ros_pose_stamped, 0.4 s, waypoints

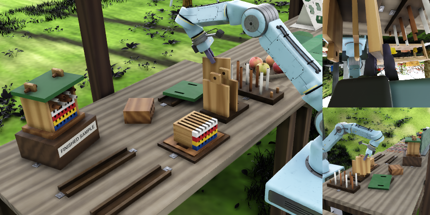R 602 -65 195, -46 -21 -86, 42 -91 -1, 11. Base. Camera -295 1087 771, 64 -60 -47, -71 -70 -8
pose: {position: {x: 0.6020, y: -0.0651, z: 0.1953}, orientation: {x: 0.942, y: 0.209, z: -0.256, w: 0.054}}
gripper: {position: 0.0111}
base: {forward: 0.0000, left: 0.0000, turn_left: 0.000}

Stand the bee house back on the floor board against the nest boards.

pose: {position: {x: 0.6462, y: -0.0083, z: 0.2081}, orientation: {x: 0.885, y: 0.388, z: -0.239, w: 0.100}}
gripper: {position: 0.0000}
base: {forward: 0.0000, left: -0.0002, turn_left: 0.000}
